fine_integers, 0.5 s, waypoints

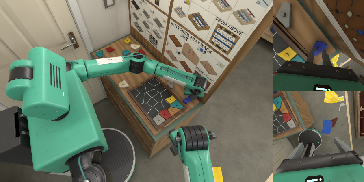R 402 -288 297, 0 0 -100, 0 -100 0, 110. L 734 -30 61, 12 13 -98, 75 -66 0, 27. Base. Camera 215 -320 965, 21 47 -86, 90 -44 -2
40249,-28832,29716,-31404,-7,27,11000,73369,-2979,6104,-27879,-12608,-2454,2663,0,0,0

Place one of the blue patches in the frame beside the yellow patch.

40285,-28864,29694,-31413,-1,35,11000,73280,-2931,4505,-27877,-12618,-2461,2663,8,-2,-2
